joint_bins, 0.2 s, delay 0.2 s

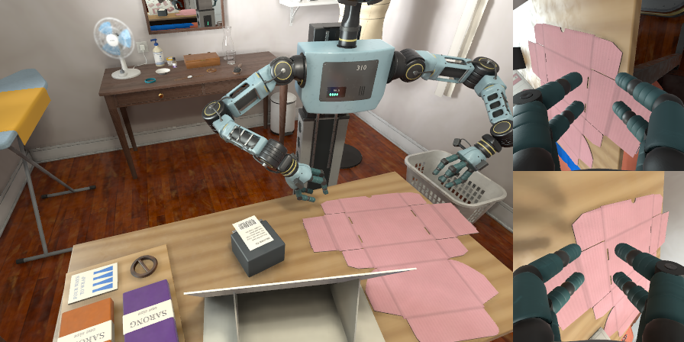R joints 21 61 -33 114 99 -69 -54, 399 -157 876, -3 68 -73, 10 73 68, 34, tips 19 -25 131, 19 25 131, -19 25 131, -19 -25 131. L joints -9 85 -11 108 124 -63 -78, 381 286 876, 2 -68 -73, -16 72 -68, 34, tips 19 25 131, 19 -25 131, -19 -25 131, -19 25 131. Torso joints 676. Base. Camera 1134 -413 1520, -80 6 -60, 9 100 -2

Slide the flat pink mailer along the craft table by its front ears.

125 120 122 120 120 133 122 78 128 128 128 128 128 128 128 128 128 128 128 128 132 114 119 122 114 129 125 77 128 128 128 128 128 128 128 128 128 128 128 128 128 128 128 128
